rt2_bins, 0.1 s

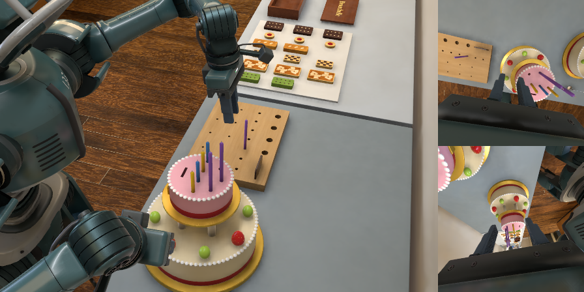R 379 -228 1193, 0 62 -79, -100 0 0, 60. L 446 143 1188, 14 -2 -99, -11 -99 0, 26. Base. Camera 585 -682 1822, -15 74 -66, 98 20 0

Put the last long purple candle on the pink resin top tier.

0 128 128 128 128 128 128 116 129 144 118 129 130 133 194 128 128 128
